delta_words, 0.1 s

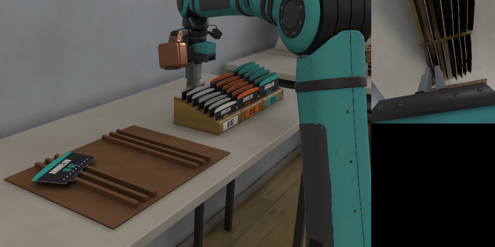R 29 331 1220, 0 100 0, 82 0 -57, 10. Camera 430, 1 34 94, 100 -2 0

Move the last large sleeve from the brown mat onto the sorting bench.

R left 14 up 23 near 19 ccw 1
